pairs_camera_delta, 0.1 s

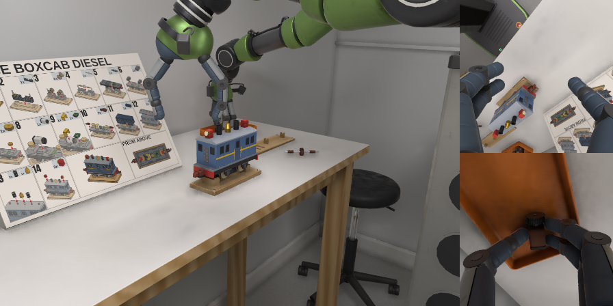R -25 -77 1269, 2 97 26, 54 20 -82, 18, tips 0 -18 146, 12 18 147, -12 18 147. L -70 -71 686, 1 95 32, -100 1 2, 79, tips 0 49 145, 12 -47 147, -12 -47 146. Base. Camera 351, 2 -95 -31

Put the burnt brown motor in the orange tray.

R: position x=+0 y=-5 z=-1 grip=+6 thumb thumb_x=+0 thumb_y=-4 thumb_z=+0 index index_x=+0 index_y=+4 index_z=+0 middle middle_x=+0 middle_y=+4 middle_z=+0 | L: position x=+0 y=+0 z=+0 grip=+1 thumb thumb_x=+0 thumb_y=+0 thumb_z=+0 index index_x=+0 index_y=-1 index_z=+0 middle middle_x=+0 middle_y=-1 middle_z=+0
